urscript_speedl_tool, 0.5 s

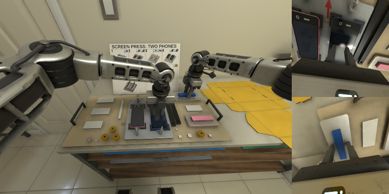R 248 370 448, 0 100 0, 4 0 -100, 38. L 59 369 303, 0 100 0, 100 0 4, 27. Base. Camera 1229, 0 66 75, 100 0 0

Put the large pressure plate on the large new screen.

speedl(in_tool([0.001, 0.000, 0.001, 0.00, 0.00, 0.00]), a=5) # right
rq_move(210) # right
speedl(in_tool([0.000, 0.000, 0.000, 0.00, 0.00, 0.00]), a=5) # left
rq_move(191) # left
set_base([0.000, 0.000, 0.000])
